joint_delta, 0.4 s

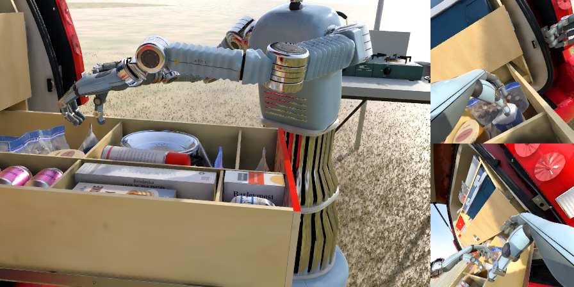R joints -23 49 25 136 2 -14 136, 492 -339 253, 63 77 -10, 78 -62 11, 108, tips 16 23 126, 25 155 127, 7 155 127, -11 156 122, -28 156 103. L joints 97 21 -63 58 89 -44 0, 678 -219 193, -12 -14 -98, -57 82 -5, 34, tips 16 -63 127, 25 -113 127, 6 -114 127, -11 -115 122, -28 -117 106. Torso joints 213. Camera 1265 643 491, -74 -59 -33, -64 77 5

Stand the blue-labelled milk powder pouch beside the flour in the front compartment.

Rm500500500 L466478508457505519442494t500497500i500502500m500503500r500502500l500501500
